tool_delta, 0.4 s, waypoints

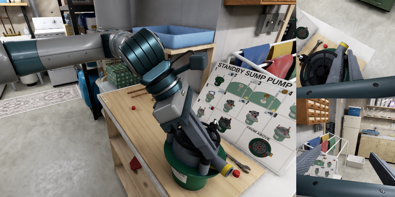R 236 -45 37, 74 7 66, 66 3 -75, 128. L 135 280 248, 57 80 -19, -32 0 -95, 12. Base. Camera 491, -1 50 87, 100 1 0

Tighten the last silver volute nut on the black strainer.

R500500500500500500500 L500499499502498497511 B500500500
